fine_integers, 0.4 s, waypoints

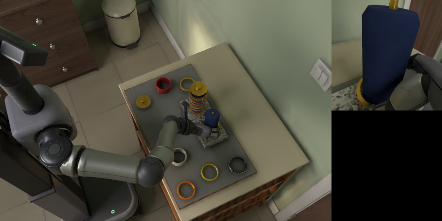R 618 -143 871, 59 31 -75, 53 -85 7, 65, tips 12 2 105, 19 76 106, 5 82 105, -8 37 47. Base. Camera 272 -633 2117, 15 45 -88, 92 -39 -5
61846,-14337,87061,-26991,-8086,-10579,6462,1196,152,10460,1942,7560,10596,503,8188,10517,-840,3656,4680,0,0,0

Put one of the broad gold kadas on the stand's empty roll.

61739,-14340,85265,-26994,-8092,-10580,4970,1178,664,10474,1946,7554,10599,515,7589,10525,-839,3664,4683,-3,-9,0
